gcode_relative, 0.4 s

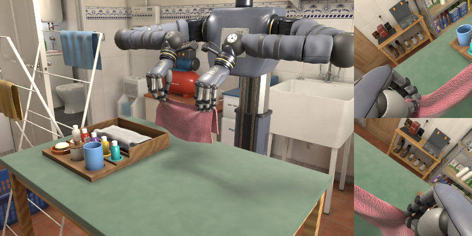R 471 -69 240, 2 12 -99, 100 5 3, 0, tips 16 43 123, 23 55 126, 4 55 126, -13 47 122, -28 49 109. L 475 102 238, 2 -12 -99, -100 7 -3, 0, tips 14 -43 123, 21 -55 126, 2 -56 126, -13 -48 122, -27 -49 109. Base. Camera 1237 634 507, -73 -61 -32, -64 77 -1

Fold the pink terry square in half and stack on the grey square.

T1 G91 G1 X-15.9 Y-55.8 Z0.4 A0.0 B0.4 C0.8 S0.0
T2 G91 G1 X-16.2 Y-56.0 Z-0.5 A0.1 B0.0 C-0.6 S0.0
